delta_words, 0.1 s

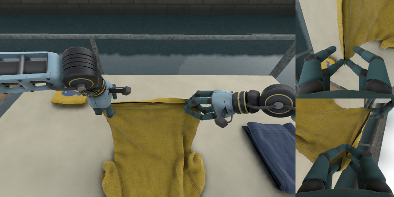R 145 361 312, -71 57 41, -47 -82 34, 0, tips 19 -3 131, 19 6 133, -19 8 134, -19 -6 132. L -138 367 328, 0 92 40, 0 40 -92, 40, tips 19 28 131, 19 -28 131, -19 -8 130, -19 9 130. Base. Head 0 46. Camera 593, 0 72 70, 100 0 0

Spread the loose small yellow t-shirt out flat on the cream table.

R right 1 down 21 away 29 tipnear 1 cw 1 open 1t500522486i500464474m500461473r500536475 L down 21 away 29 tipaway 0 open 1t500500500i500500500m500510495r500489495
